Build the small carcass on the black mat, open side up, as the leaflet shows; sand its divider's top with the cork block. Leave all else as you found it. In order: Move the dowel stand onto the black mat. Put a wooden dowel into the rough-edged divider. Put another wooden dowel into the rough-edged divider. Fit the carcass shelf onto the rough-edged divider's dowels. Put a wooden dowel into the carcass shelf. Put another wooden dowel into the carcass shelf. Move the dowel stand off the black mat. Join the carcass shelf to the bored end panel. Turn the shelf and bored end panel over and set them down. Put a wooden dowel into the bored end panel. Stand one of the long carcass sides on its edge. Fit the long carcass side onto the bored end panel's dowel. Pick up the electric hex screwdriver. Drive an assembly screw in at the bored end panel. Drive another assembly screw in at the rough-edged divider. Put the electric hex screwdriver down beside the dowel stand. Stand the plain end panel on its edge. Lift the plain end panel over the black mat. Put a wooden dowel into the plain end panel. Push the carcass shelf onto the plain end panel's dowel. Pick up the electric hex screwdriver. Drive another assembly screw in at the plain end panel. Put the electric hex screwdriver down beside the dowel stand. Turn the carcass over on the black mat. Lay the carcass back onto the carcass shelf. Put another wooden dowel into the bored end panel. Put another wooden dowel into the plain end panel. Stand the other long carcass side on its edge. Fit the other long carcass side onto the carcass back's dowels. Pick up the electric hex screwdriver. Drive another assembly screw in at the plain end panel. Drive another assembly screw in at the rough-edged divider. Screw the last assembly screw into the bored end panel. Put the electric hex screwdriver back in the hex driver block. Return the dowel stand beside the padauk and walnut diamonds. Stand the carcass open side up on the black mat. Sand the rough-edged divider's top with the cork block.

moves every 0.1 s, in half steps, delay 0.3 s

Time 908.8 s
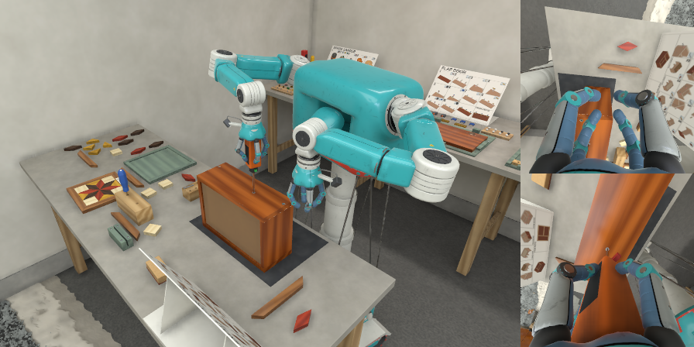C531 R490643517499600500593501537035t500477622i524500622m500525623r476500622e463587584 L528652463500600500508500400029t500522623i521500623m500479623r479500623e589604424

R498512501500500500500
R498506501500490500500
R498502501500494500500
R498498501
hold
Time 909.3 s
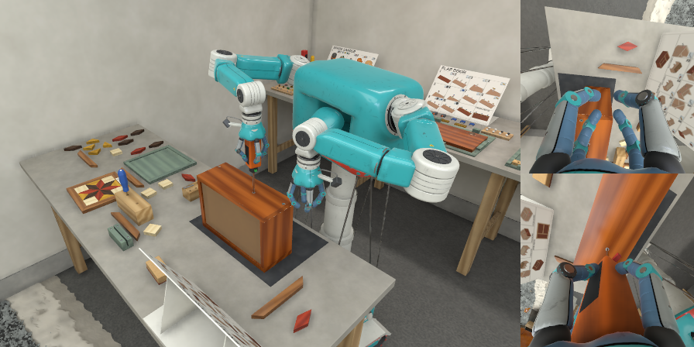C531 R490643517500600500590501543035t500477622i524500622m500525623r476500622e463587584 L528652463500600500508500400029t500522623i521500623m500479623r479500623e589604424

R499498502
hold
hold
R499496502500500500500
R499494502
R500484500499500502500
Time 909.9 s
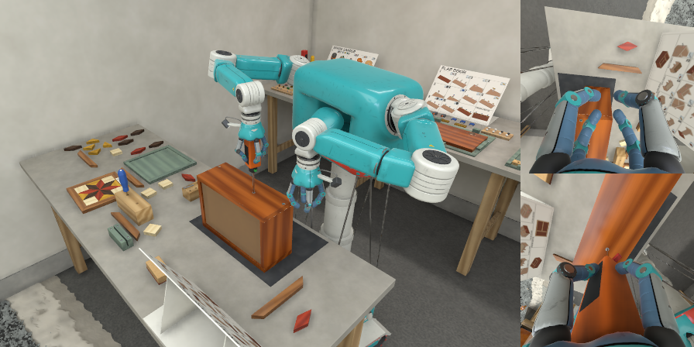C531 R489643517500600500590500543035t500477622i524500622m500525623r476500622e463587584 L528652463500600500508500400029t500522623i521500623m500479623r479500623e589604424

R499472502
R492458514499508502500
R480450530500520500500
R457452555500540500500
R437462577502556501500e478474585
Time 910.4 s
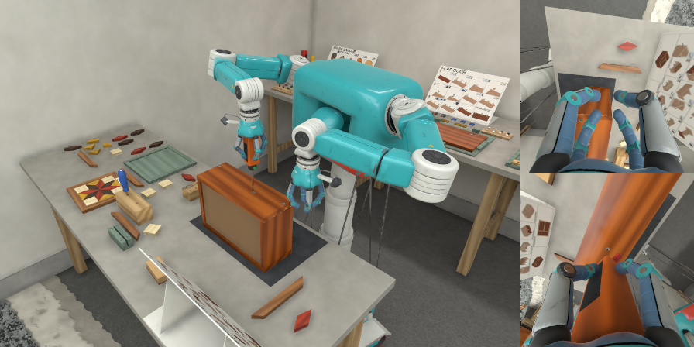C531 R488638518500600500591500542035t500477622i524500622m500525623r476500622e462585586 L528652463500600500508500400029t500522623i521500623m500479623r479500623e589604424

R430466587502562501500e481476598
R432466586500562500500e487480598
R442470572500552500500e493488581
R456476557502540501500e499490560
R477484531502522501500e500496531
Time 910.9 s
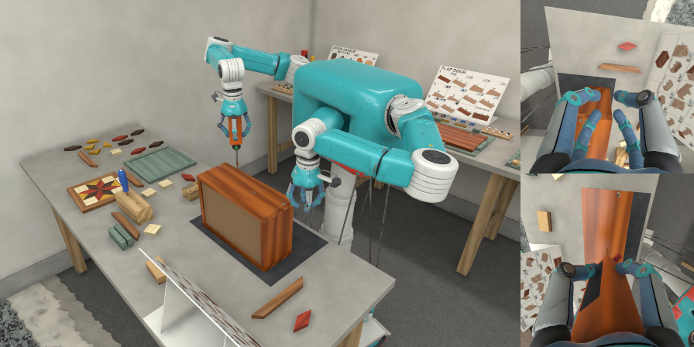C531 R472628537500600499600500493035t500477622i524500622m500525623r476500622e458579608 L527652463500600500508500400029t500522623i521500623m500479623r479500623e589604424

Re502494509
hold
hold
hold
R501496502 B493500500
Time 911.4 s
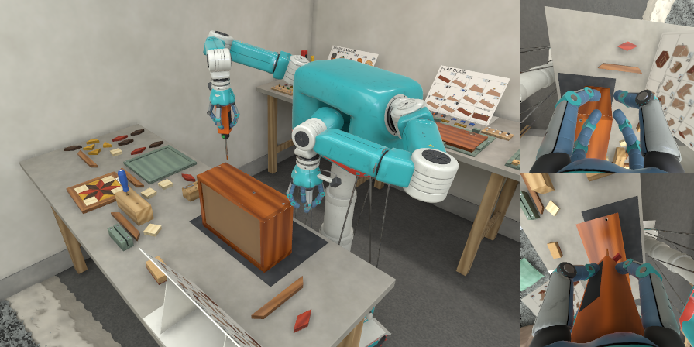C531 R465625545500600500597500474035t500477622i524500622m500525623r476500622e458577617 L528652463500600500508500400029t500522623i521500623m500479623r479500623e589604424

B481500500
B470500500
B459500500
B450500500
B444500500
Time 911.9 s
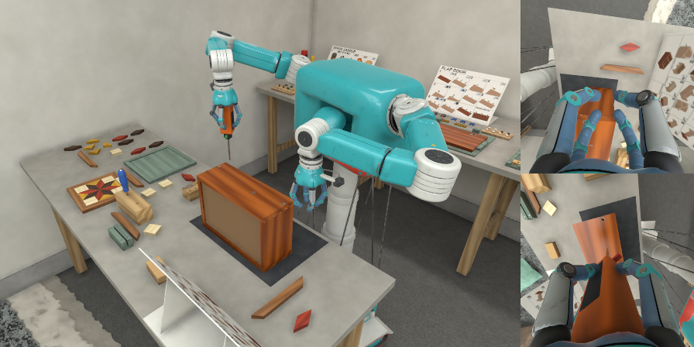C531 R471626548500600500597500474035t500477622i524500622m500525623r476500622e464577621 L534652467500600500509500400029t500522623i521500623m500479623r479500623e596604428

B439500500
B438500500
B440500500
B446500500
B454500500
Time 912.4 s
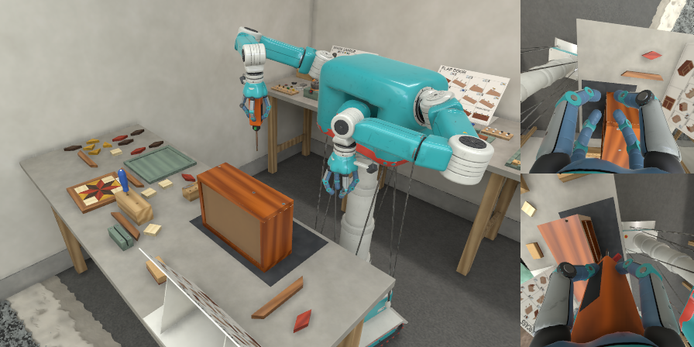C531 R498625565500600500597500474035t500477622i524500622m500525623r476500622e490577637 L560652484500600500509500400029t500522623i521500623m500479623r479500623e622604445

B463500500
B475500500
B487500500
B496500498
R495498497501500498500 B500500493
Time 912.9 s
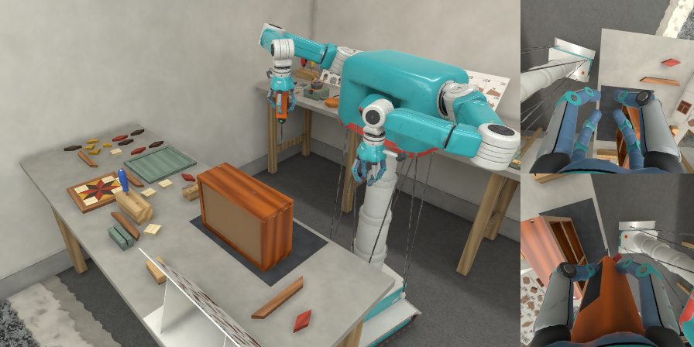C531 R518625578500600500597500474035t500477622i524500622m500525623r476500622e509577649 L580652496500600500509500400029t500522623i521500623m500479623r479500623e641604457

B501500486
B501500479
B501499474
B501498468
L498498499 B500497463
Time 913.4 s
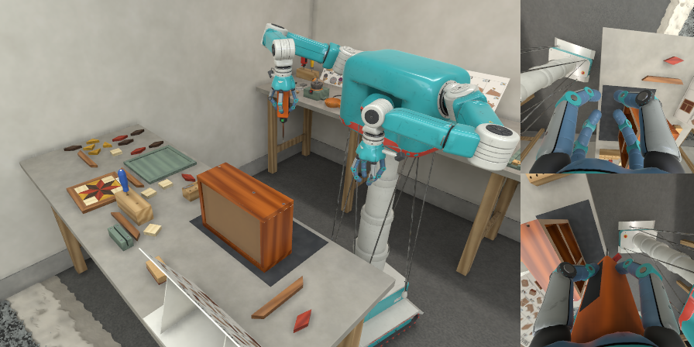C531 R517626581501600500596499471035t500477622i524500622m500525623r476500622e512577653 L577652497500600500505500400029t500522623i521500623m500479623r479500623e637604457

R498496501 B500496458
L501498502 B501495453
B500493450
B500491447
B500490439
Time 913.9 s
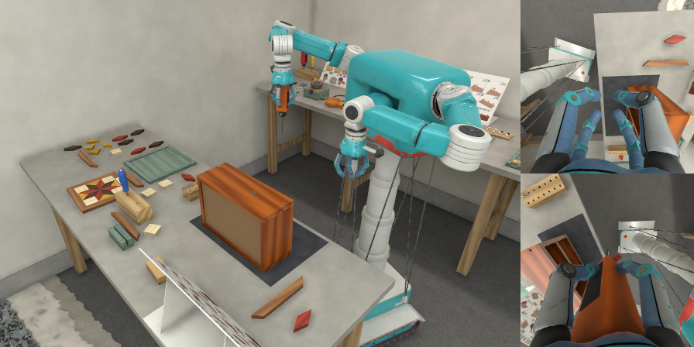C531 R517625597501600500590500457035t500477622i524500622m500525623r476500622e522577669 L563652505500600500490500400029t500522623i521500623m500479623r479500623e616604455

R501496502 L499496502 B501488436
B502486430
L499498502 B503483428
B503481428
B503478431
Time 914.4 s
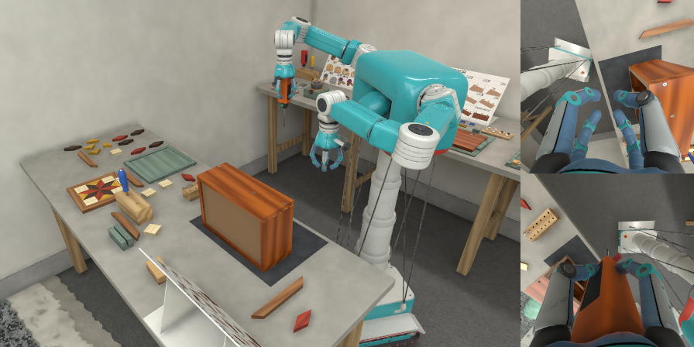C531 R521625621500600500578500437035t500477622i524500622m500525623r476500622e543577689 L545652521500600500467500405029t500522623i521500623m500479623r479500623e584604460

B503476431
R502496501 B502473430
B502470428
B502468424
B502465430
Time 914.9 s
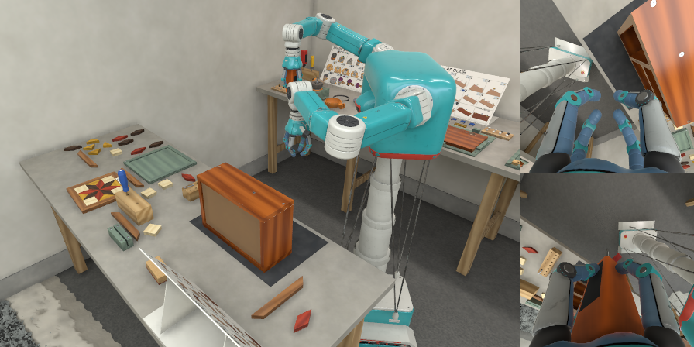C531 R532625649500600500556499417035t500477622i524500622m500525623r476500622e573577708 L525652546500600500441500419029t500522623i521500623m500479623r479500623e545604476

B501462435
B501459436
R502494499 B501456438
L501498502 B500453441
L501498502 B500450443
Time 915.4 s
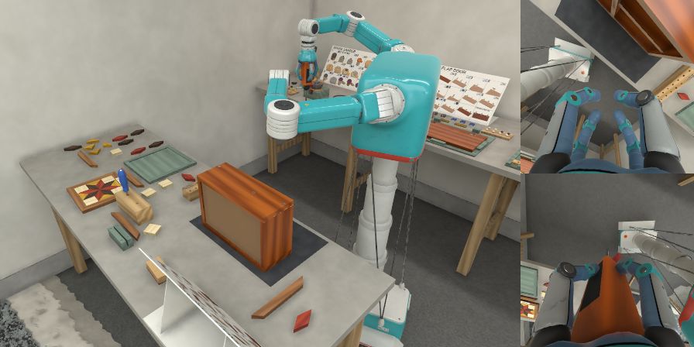C531 R552625675500600500525500403035t500477622i524500622m500525623r476500622e611577717 L511652581500600500417500444029t500522623i521500623m500479623r479500623e507604509

B500447445
B499444448
B499442451
B499439453
B498437458
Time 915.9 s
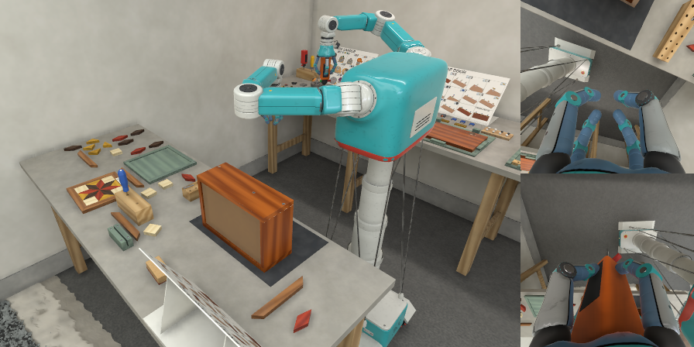C531 R575625692500600499496499400035t500477622i524500622m500525623r476500622e644577715 L509652614500600500405500470029t500522623i521500623m500479623r479500623e483604546

B498434464
B499432458
B500432442
B503430443
L504498507 B506428459
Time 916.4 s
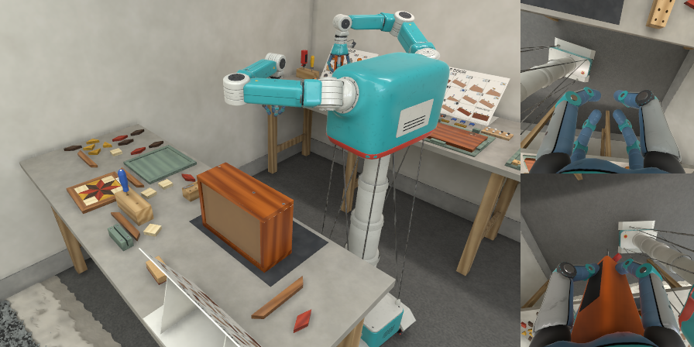C531 R591625698500600499478499402035t500477622i524500622m500525623r476500622e663577709 L512652633500600500401500488029t500522623i521500623m500479623r479500623e475604571

B508428480
L494498492 B508427492
L497496489 B507425499
B506424505
B505423509
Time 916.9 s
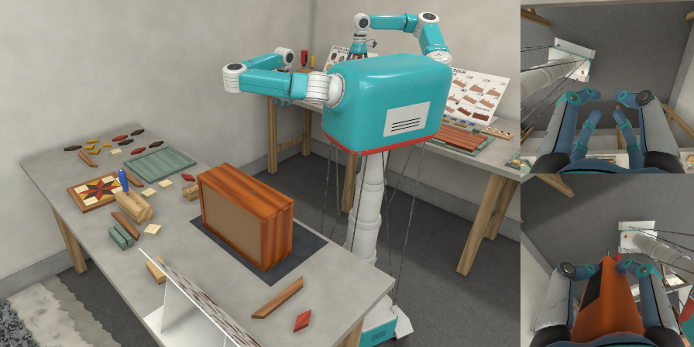C531 R612626703500600499458499409035t500477622i524500622m500525623r476500622e684577698 L521652656500600500400500508029t500522623i521500623m500479623r479500623e472604602

B504423508
R495494495 B504424505
B506425496
B512425504
B518425533
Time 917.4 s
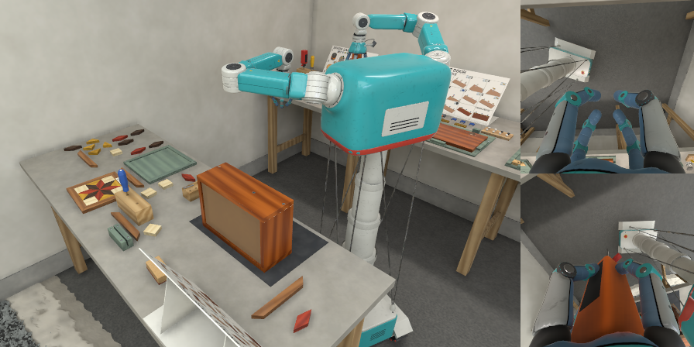C531 R609625703500600499460500408035t500477622i524500622m500525623r476500622e682577700 L519652654500600500400500507029t500522623i521500623m500479623r479500623e472604600

L491502502 B521426547
B524427558
R501492490 B527429564
B531431570
B534434576
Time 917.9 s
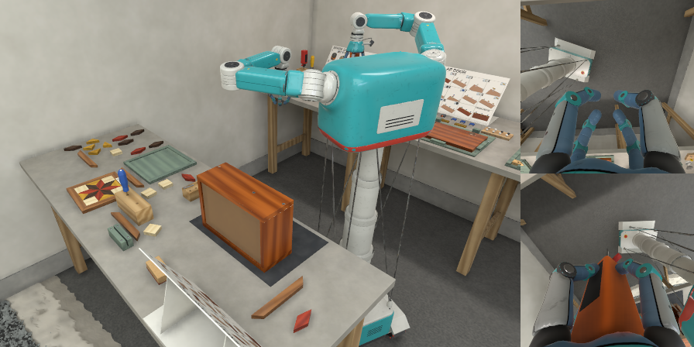C531 R605625711500600499461499408035t500477622i524500622m500525623r476500622e678577709 L516652660500600500400500505029t500522623i521500623m500479623r479500623e469604605

L493500502 B538435584
L497498495 B541438589
B544441590
R500496500 B547445593
R493498502500498500500 B550448599
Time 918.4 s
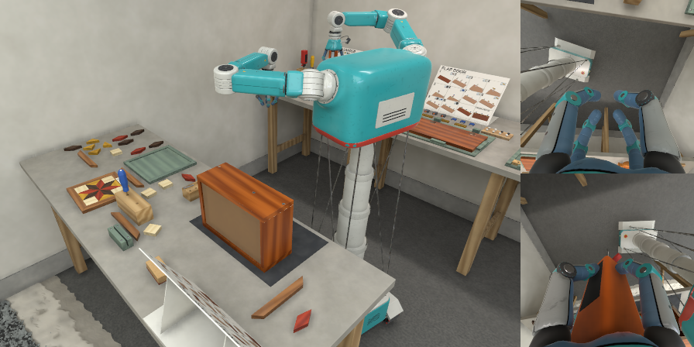C531 R578625723500600499479499402035t500477622i524500622m500525623r476500622e650577734 L500652656500600500401500487029t500522623i521500623m500479623r479500623e464604593

B553451604
B555455606
B556459606
L499498498 B557463608
B556466612
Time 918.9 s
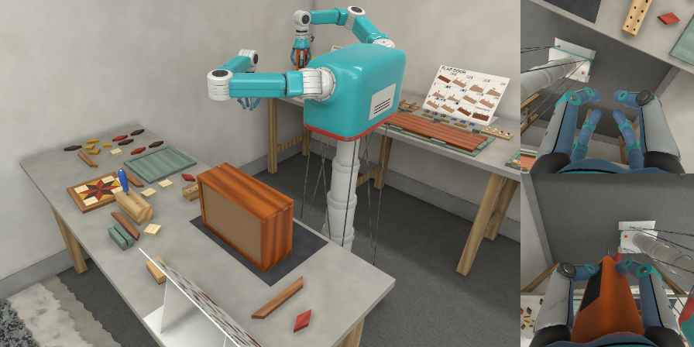C531 R536625731500600500506500400035t500477622i524500622m500525623r476500622e602577761 L479652646500600500408500461029t500522623i521500623m500479623r479500623e460604576

R501496496 L501498498500498500500 B556470614
B555475611
R501494496 B554480611
L499498498 B553484611
B552489609
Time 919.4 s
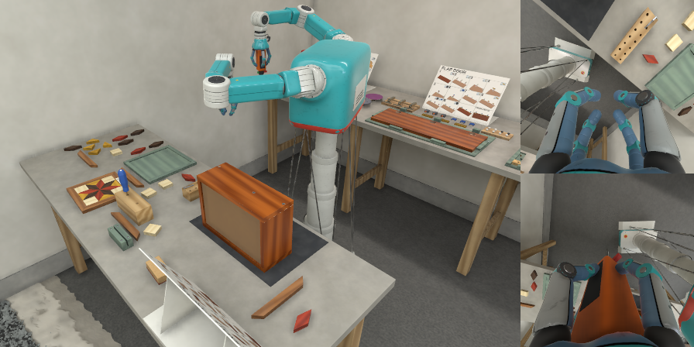C531 R485625728500600500537499407035t500477622i524500622m500525623r476500622e538577777 L456652630500600500425500434029t500522623i521500623m500479623r479500623e460604557

B553493607
B552498605
B551502604
B550505596
B549509581
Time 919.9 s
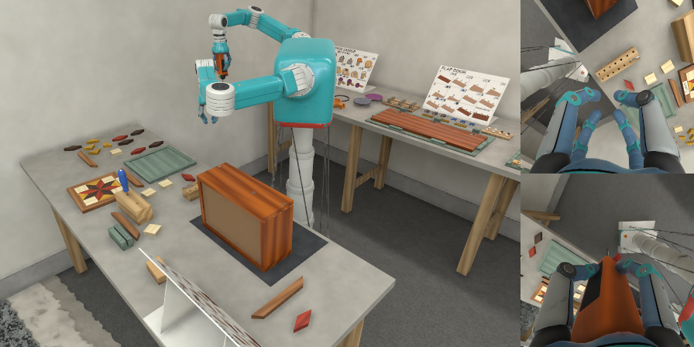C531 R437625710500600500563499423035t500477622i524500622m500525623r476500622e473577772 L440652607500600500449500414029t500522623i521500623m500479623r479500623e466604539

L501498498 B547511566
B545514549
R502496501500502500500 L500498500500502500500 B541515535
B537516529
B533518524
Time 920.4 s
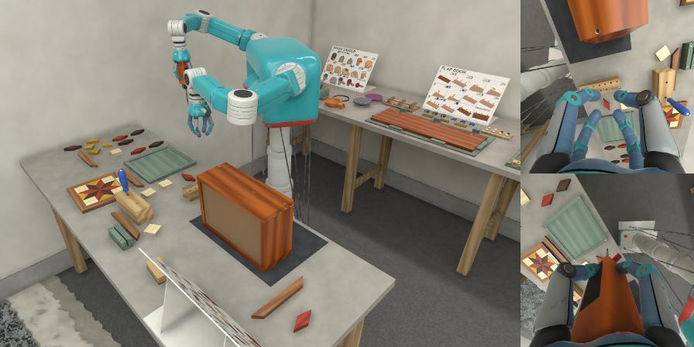C531 R400625674501600500586499449035t500477622i524500622m500525623r476500622e413577745 L437652578500600500480500402029t500522623i521500623m500479623r479500623e484604523

L504496501 B529520518
R504494501 B525521514
B520522508
B515523502
B510524496
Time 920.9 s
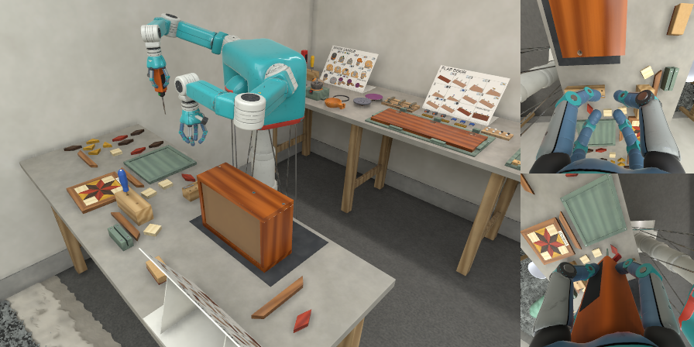C531 R381626650501600500593499463035t500477622i524500622m500525623r476500622e382577723 L433652562500600500496500400029t500522623i521500623m500479623r479500623e490604516

L505496503 B506525490
R505494503 B502526484
hold
hold
hold
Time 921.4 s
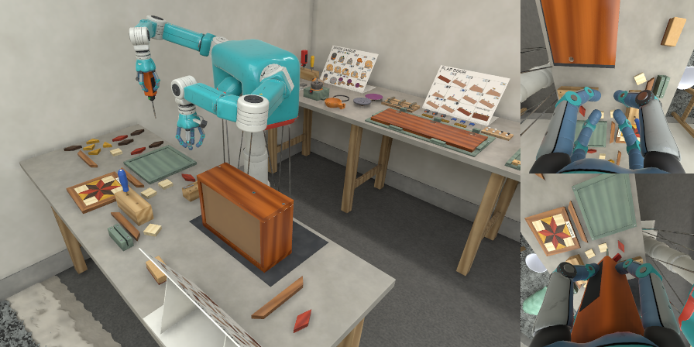C531 R375625643501600500594499467035t500477622i524500622m500525623r476500622e373577715 L431652557500600500501500400029t500522623i521500623m500479623r479500623e489604513

hold
hold
hold
hold
hold
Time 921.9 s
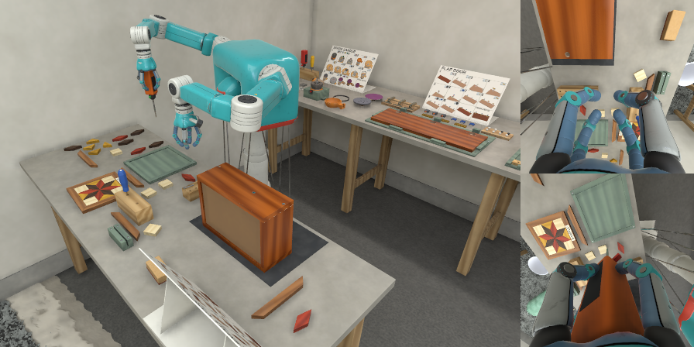C531 R375625645501600500594499465035t500477622i524500622m500525623r476500622e374577718 L429652558500600500499500400029t500522623i521500623m500479623r479500623e486604513

L494520515502518501500t500501500i501500500m500499500r499500500 B500500500
L484548531506538500500
L470572544509554498500
R502496499 L472582551511564499500
L477584556510570501500
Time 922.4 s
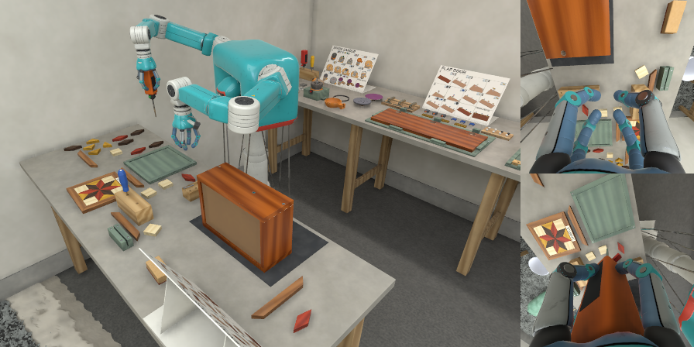C531 R374625645501600500593499464035t500477622i524500622m500525623r476500622e374577718 L426657561501600502484502401030t500522623i522500623m500478623r478500623e482607514

L471586556510570501500
R499496502 L463590556513570499500
L463592556513572499500
L466588557510572501500
R505494503 L468588560510572501500
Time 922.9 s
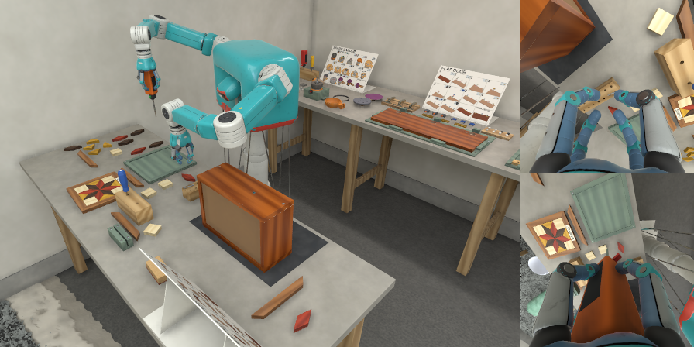C531 R375625645500600500594499465035t500477622i524500622m500525623r476500622e374577717 L418682576507599512428513432031t500522623i522500623m500478623r478500623e470624523

R505494505 L468586560512570501500
L467586555512570501500
L469574546510560501500
L478554536506546502500
L493528521503524503500
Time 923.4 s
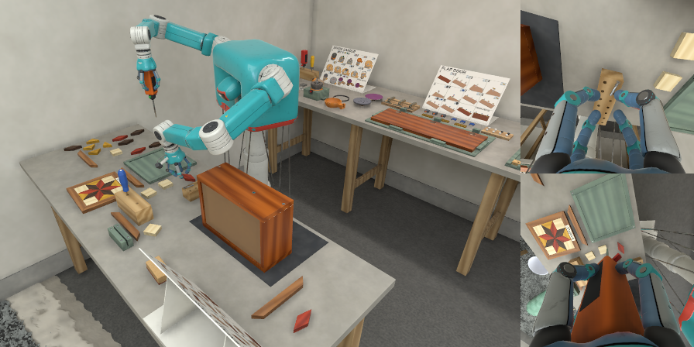C531 R375625645501600500594499465035t500477622i524500622m500525623r476500622e374577718 L409707592517597515402518493031t500522623i522500623m500478623r478500623e456637541

L500506506501508502500
hold
hold
hold
hold
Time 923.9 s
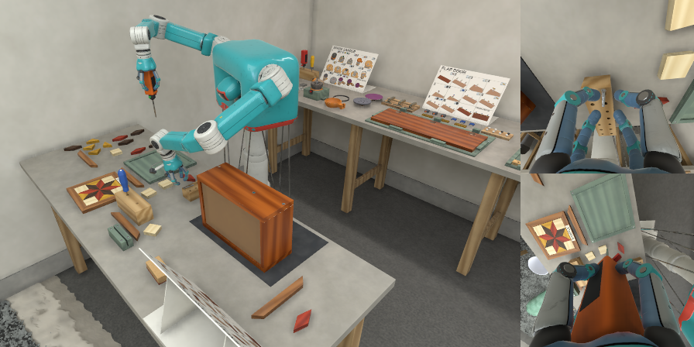C531 R375625645501600500594499465035t500477622i524500622m500525623r476500622e374577718 L406715597519597515403517515031t500522623i522500623m500478623r478500623e452641549

L506508502500502500500t500498499i495500498m500503499r504500498
L510522501500506500500t500490496i485500493m500514494r515500493
L514532502500508500500t500497499i494500498m500505498r505500498
L514534504498506499500t500490496i486500493m500514493r515500493
L510528503498504499500t500502501i503500502m500498502r498500502
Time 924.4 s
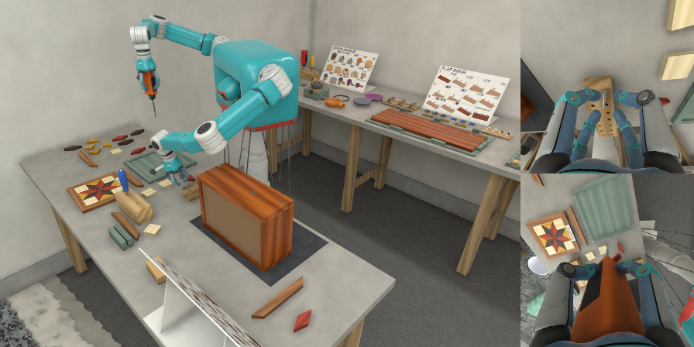C531 R375625645501600500594499465035t500477622i524500622m500525623r476500622e374577717 L407718597519597514403517517025t500520622i517500621m500481622r482500621e453642550

L506518502t500494498i493500497m500508497r508500497
L502508499t500506503i510500505m500491505r490500505
L502500501t500505503i509500504r491500504
hold
hold
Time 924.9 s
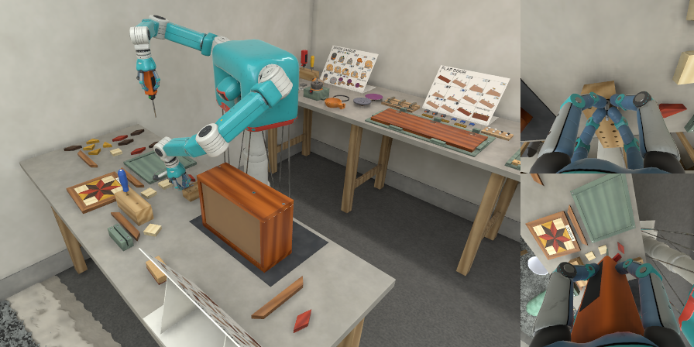C531 R375625645501600500594499465035t500477622i524500622m500525623r476500622e374577717 L409725597520597513404517521011t500514620i510500619m500489619r490500619e453645552

hold
L502502501
L502506501502500501500
L502506501
L502504501
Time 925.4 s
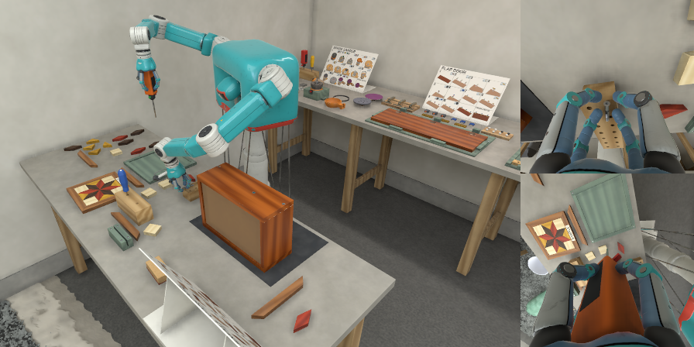C531 R375625645501600500594499465035t500477622i524500622m500525623r476500622e374577718 L409725597520597513404517521025t500520623i519500623m500481623r481500623e453645552

L502504501
L502496501
L502496501
hold
hold
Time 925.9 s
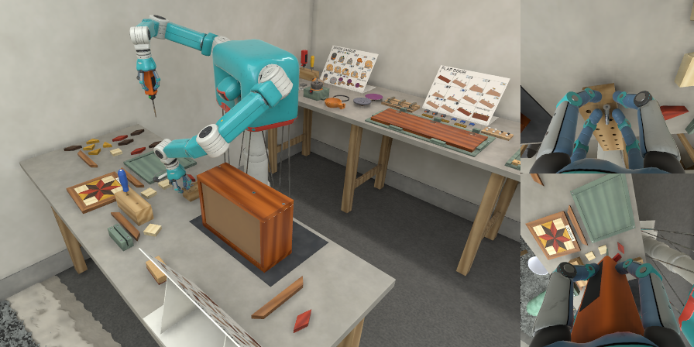C531 R375625645501600500594499465035t500477622i524500622m500525623r476500622e374577718 L409726597520597514404517521026t500520623i520500623m500481623r481500623e453646552

hold
hold
hold
L502498501t500495500i496500500m500504500r504500500
Li495500500m500505500r505500500
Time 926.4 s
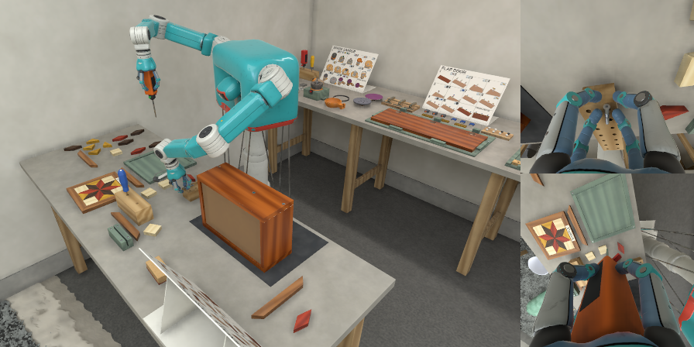C531 R375625645501600500594499465035t500477622i524500622m500525623r476500622e374577718 L408726597520597514404517521026t500520623i520500623m500480623r481500623e453646552

Lt500495500
Lt500495500i495500500m500505500r505500500
Lt500496500i495500500m500505500r505500500
Lt500498499i498500499m500503499r503500499
Lt500494497i491500496m500510495r510500495
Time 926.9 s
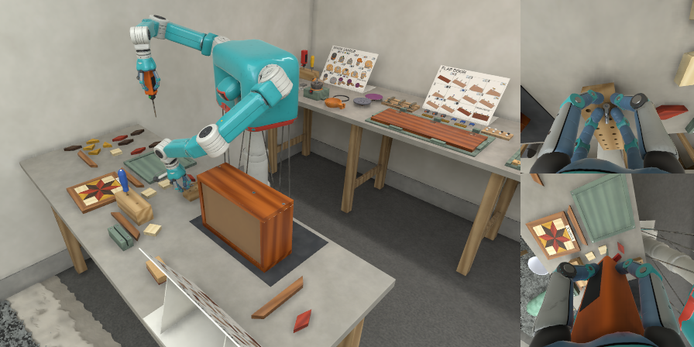C531 R375625645501600500594499465035t500477622i524500622m500525623r476500622e374577718 L409726598520597514404517521016t500514623i515500623m500484623r484500623e453646552

Lt500489494i485500491m500517491r517500491
Lt500487493i482500489m500519489r519500489
Lt500492496i489500494m500513493r514500493
Lt500495498i494500497m500508496r509500496
L504494501t500498499i499500499m500504498r504500498
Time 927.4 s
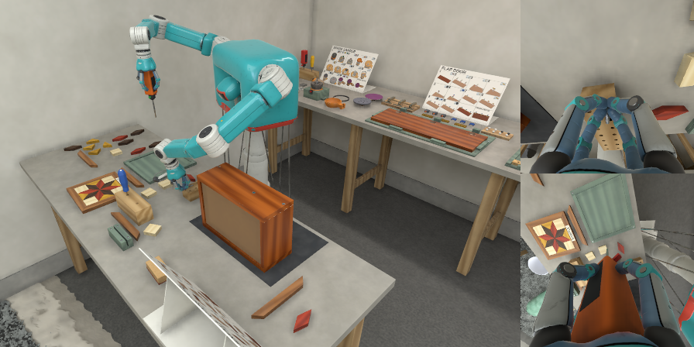C531 R375626645501600500594499465035t500477622i524500622m500525623r476500622e374577718 L408726597520597514404517521003t500507621i506500620m500491621r491500621e453646552

L504490501i498500499
L501486502
L501478502
L502468501
L502462499
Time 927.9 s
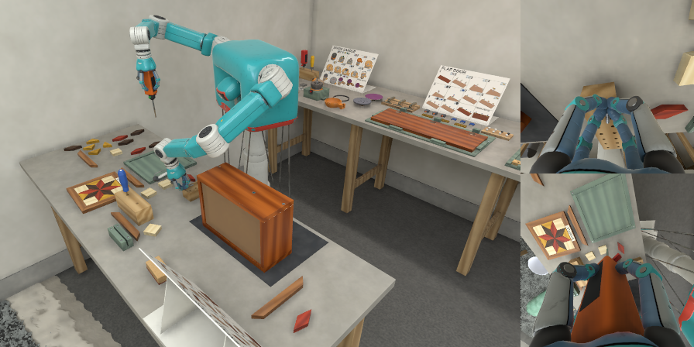C531 R375626645501600500594499465035t500477622i524500622m500525623r476500622e374577718 L409725597520597514404517521003t500508621i507500620m500490621r490500622e453645552

L502474501
hold
hold
hold
hold
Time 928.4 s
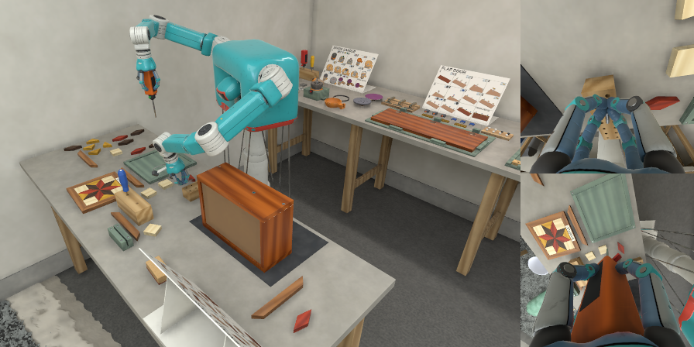C531 R375625645501600500594499465035t500477622i524500622m500525623r476500622e374577718 L409719597520597514404517521003t500508621i507500620m500490621r490500621e453642549

hold
L500498500
hold
hold
hold
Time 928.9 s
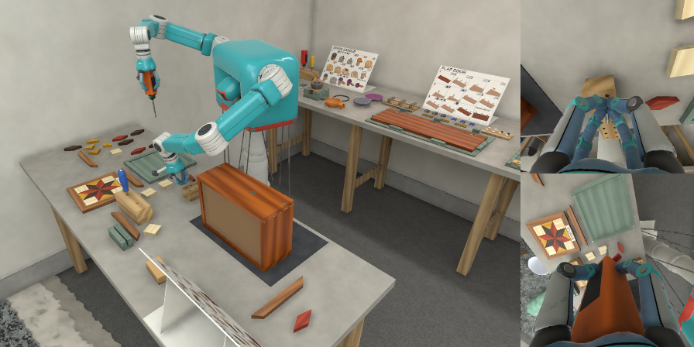C531 R375625645501600500594499465035t500477622i524500622m500525623r476500622e374577718 L408719597520597514404517521003t500508621i507500620m500490621r490500621e453642549

L504468501
L502440499499504502500
L502428486502514515500
L505426474509524527500
L505430464513530537500
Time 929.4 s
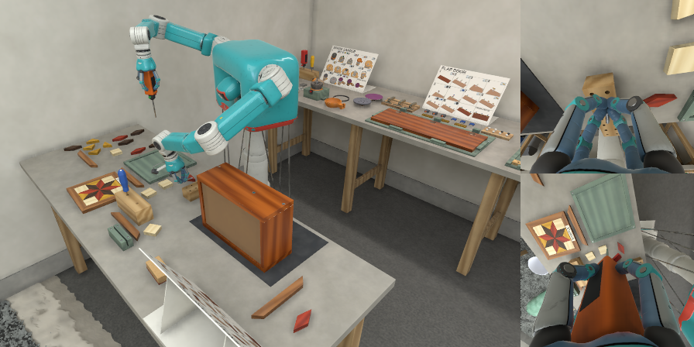C531 R375625645501600500594499465035t500477622i524500622m500525623r476500622e374577718 L408713597520597513404516522003t500508621i507500620m500490621r490500621e453639547

L506436460514534541500
L507438458514538541500
L509438459514538541500
L514442462514536541500
L520446462516536541500
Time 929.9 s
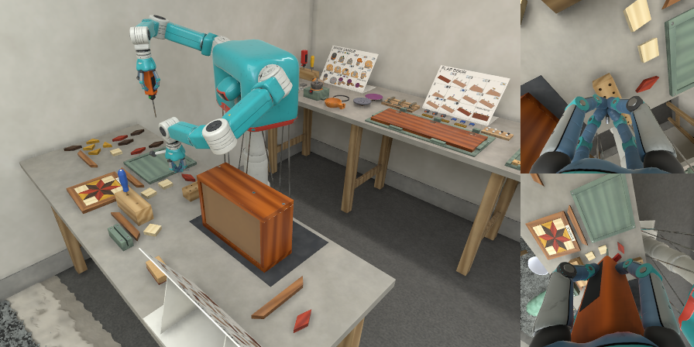C531 R375625645501600500594499465035t500477622i524500622m500525623r476500622e374577718 L408695587491597523415481549004t500508621i507500620m500490621r490500621e467630527

L528450464516538541500
L536452466514538541500
L547456471514538541500
L555460473515540539500
L560464474515540539500
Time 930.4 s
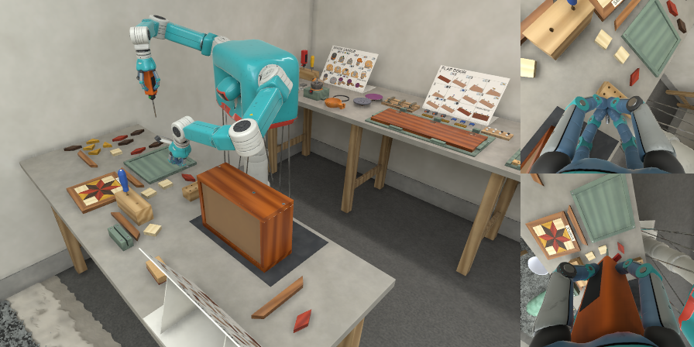C531 R375625645501600500594499465035t500477622i524500622m500525623r476500622e374577718 L413680577466583544451445567004t500508621i507500620m500490621r490500621e491624514

L564466475516540541500
L568468476516542541500
L568466476515542539500
L566466476515540539500
L566466478516540541500
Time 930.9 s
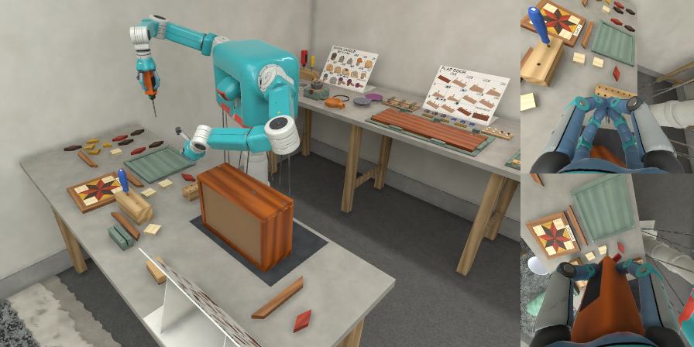C531 R375625645501600500594499465035t500477622i524500622m500525623r476500622e374577718 L430670570459560569502425567004t500508621i507500620m500490621r490500621e519621511

L570462477516538541500
L573460475517532539500
L568474478516522535500
L554492485511514528500
L529512491506508516500
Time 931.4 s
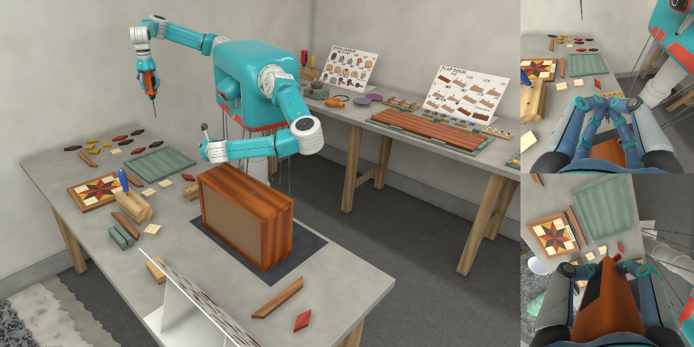C531 R375625645501600500594499465035t500477622i524500622m500525623r476500622e374577718 L449660563468535588550427547004t500508621i507500620m500490621r490500621e536622515

L509522498
L502516501
hold
hold
L501498502r505499498
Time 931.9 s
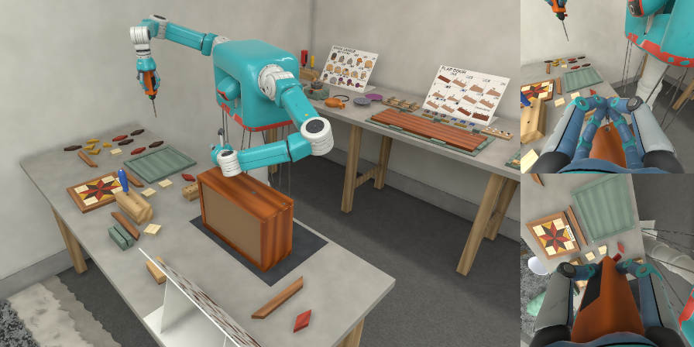C531 R375626645501600500594499465035t500477622i524500622m500525623r476500622e374577718 L456662561470525592562432539004t500508621i507500620m500490621r490500621e541626517

Lr505499498
Lr505499498
L502500501r505499498
L502504501
L500508500
